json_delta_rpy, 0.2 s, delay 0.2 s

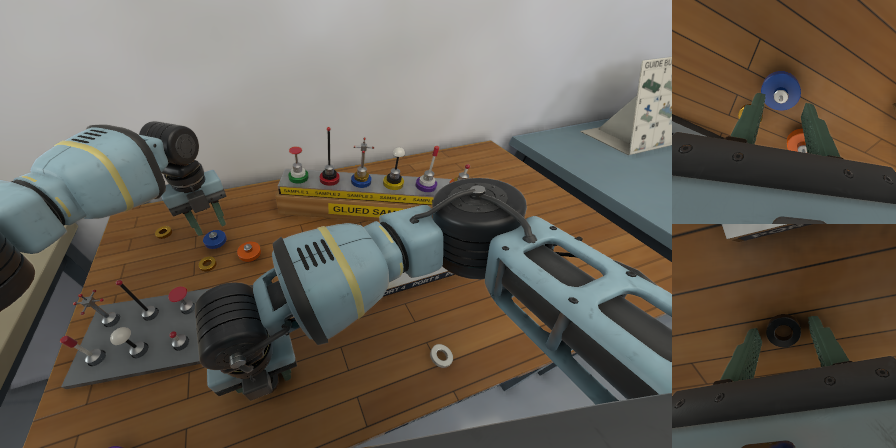R 320 84 14, 1 -1 -100, 21 -98 1, 55. L 655 218 65, 0 -2 -100, 44 -90 2, 43. Base. Head -8 45. Camera 167 -11 519, 70 -10 -71, -14 -99 0

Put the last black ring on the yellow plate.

{"right": {"position": {"x": 0.2, "y": -0.3, "z": -0.4}, "grip": 0.14}}
